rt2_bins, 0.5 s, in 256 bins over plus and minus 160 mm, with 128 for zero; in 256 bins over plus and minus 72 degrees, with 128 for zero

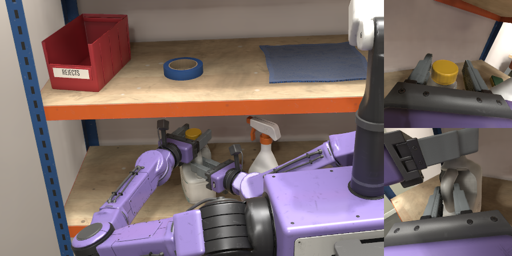R 614 247 974, 79 61 -6, 61 -79 -1, 25. L 666 245 1050, 79 -61 1, -61 -79 0, 64. Camera -707 340 1807, 88 -5 -47, -9 -99 -6

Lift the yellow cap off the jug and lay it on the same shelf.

0 128 128 128 128 128 128 203 126 128 128 128 128 73 82
